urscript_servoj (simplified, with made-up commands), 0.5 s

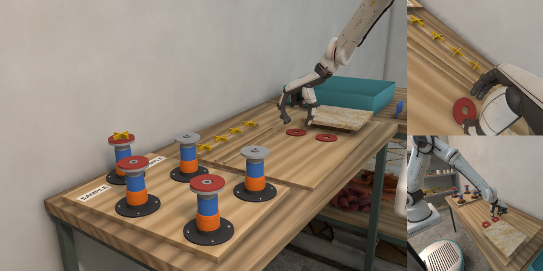R joints 45 31 105 53 30 -99, 568 -370 884, 0 0 -100, 99 -10 0, 59, tips 21 26 177, 34 107 178, 9 107 178, -14 57 94, -30 55 85. Torso joints 541. Base. Camera 151 1050 1355, 47 -81 -34, -87 -49 -4
servoj([0.7926, 0.5444, 1.8304, 0.9186, 0.5318, -1.7212])
rq_move(145)
set_thumb([0.021, 0.026, 0.177])
set_index([0.034, 0.107, 0.178])
set_middle([0.009, 0.107, 0.178])
set_ring([-0.014, 0.057, 0.094])
set_little([-0.030, 0.055, 0.085])
set_torso([0.541])
set_base([0.000, 0.000, 0.0000])

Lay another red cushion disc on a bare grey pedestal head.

servoj([0.7869, 0.5549, 1.8297, 0.9424, 0.5148, -1.7385])
set_thumb([0.022, 0.027, 0.177])
set_index([0.033, 0.107, 0.178])
set_little([-0.030, 0.056, 0.085])
